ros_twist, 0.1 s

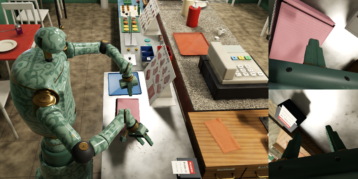R 558 -314 982, 55 -21 -81, -63 54 -56, 53. L 506 92 969, 14 -7 -99, 98 18 12, 0. Base. Camera 384 -1093 2045, 9 75 -66, 99 -10 3

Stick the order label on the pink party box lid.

right_twist: {linear: {x: 0.097, y: -0.216, z: 0.012}, angular: {x: -0.40, y: -0.35, z: 0.77}}
right_gripper: {position: 0.062}
left_twist: {linear: {x: 0.058, y: 0.054, z: 0.032}, angular: {x: 0.25, y: 0.23, z: -0.90}}
left_gripper: {position: 0.000}
cmd_vel: {linear: {x: 0.000, y: 0.000}, angular: {z: 0.00}}
